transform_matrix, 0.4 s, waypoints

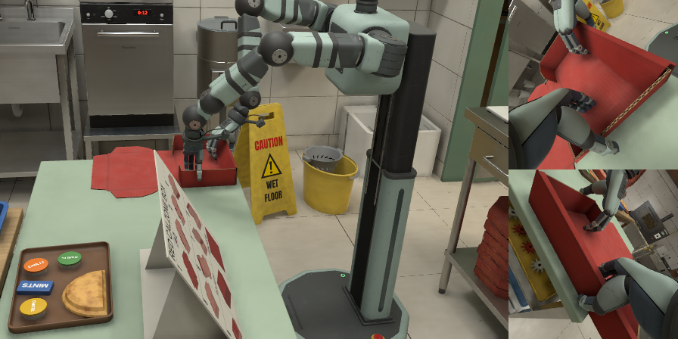R 456 -53 876, 1 -1 -100, 96 28 0, 32, tips 14 20 104, 17 66 105, 3 65 105, -10 61 102. L 557 107 887, -1 32 -95, -4 95 32, 70, tips 12 4 104, 18 -78 106, 3 -80 105, -10 -82 102. Base. Camera 742 1654 1674, -20 -88 -44, -98 20 5
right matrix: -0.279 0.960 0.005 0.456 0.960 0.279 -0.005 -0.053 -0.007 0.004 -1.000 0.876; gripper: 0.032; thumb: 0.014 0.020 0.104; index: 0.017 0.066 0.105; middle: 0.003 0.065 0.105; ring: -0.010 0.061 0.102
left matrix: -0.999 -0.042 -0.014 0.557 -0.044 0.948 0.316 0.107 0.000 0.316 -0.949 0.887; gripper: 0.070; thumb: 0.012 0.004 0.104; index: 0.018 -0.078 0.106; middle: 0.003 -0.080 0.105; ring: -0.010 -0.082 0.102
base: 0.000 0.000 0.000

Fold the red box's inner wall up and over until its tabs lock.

right matrix: -0.280 0.960 0.003 0.458 0.960 0.280 -0.004 -0.053 -0.005 0.002 -1.000 0.876; gripper: 0.015; thumb: 0.013 0.033 0.101; index: 0.017 0.058 0.104; middle: 0.003 0.061 0.104; ring: -0.010 0.060 0.102
left matrix: -0.999 -0.041 -0.015 0.558 -0.044 0.948 0.317 0.106 0.001 0.317 -0.948 0.886; gripper: 0.075; thumb: 0.013 0.004 0.104; index: 0.017 -0.083 0.105; middle: 0.003 -0.084 0.105
